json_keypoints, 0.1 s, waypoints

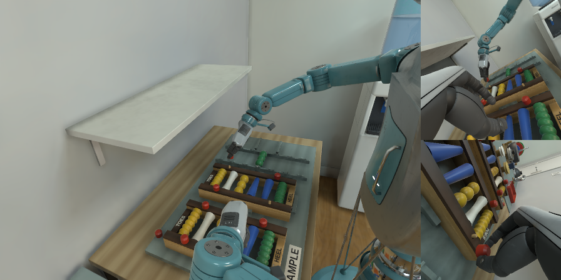R 587 -83 109, 47 1 -88, 3 100 3, 8, tips 15 30 124, 15 61 126, 6 45 63. L 419 283 170, -2 -44 -90, -32 86 -41, 17, tips 15 -25 124, 16 -70 126, 6 -43 74. Base. Camera 315 623 618, 39 -77 -50, -91 -42 -6
{"right": {"points": [529.9, -84.9, 214.7, 586.4, -97.3, 108.6, 587.2, -69.1, 109.5], "thumb": [15.2, 29.5, 124.2], "index": [15.4, 61.1, 125.6], "middle": [6.4, 44.6, 62.9]}, "left": {"points": [422.2, 335.8, 278.3, 413.5, 299.1, 162.9, 425.0, 267.6, 177.9], "thumb": [15.4, -24.6, 124.5], "index": [15.7, -69.6, 125.9], "middle": [6.2, -43.0, 74.1]}, "base": [0.0, 0.0, 0.000]}

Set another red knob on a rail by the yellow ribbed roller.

{"right": {"points": [524.1, -61.5, 208.4, 581.1, -67.6, 102.5, 580.8, -47.6, 103.1], "thumb": [16.2, 41.3, 121.1], "index": [17.6, 49.3, 121.5], "middle": [6.3, 44.1, 63.5]}, "left": {"points": [422.9, 333.6, 278.1, 414.4, 298.2, 162.2, 425.9, 266.3, 177.1], "thumb": [15.6, -24.2, 124.5], "index": [15.5, -69.7, 125.9], "middle": [6.1, -43.1, 74.3]}, "base": [0.3, 0.0, 0.000]}
